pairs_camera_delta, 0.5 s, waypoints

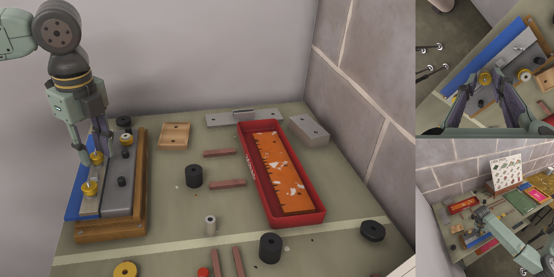R -223 26 660, 3 81 59, 59 -49 64, 32. Base. Camera 484, -3 -81 -59

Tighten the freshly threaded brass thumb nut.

position x=+1 y=+0 z=+0 rotation rx=+1.1 ry=+36.4 rz=+26.3 grip=-14 | base forward=+0 left=+0 turn_left=+0.0
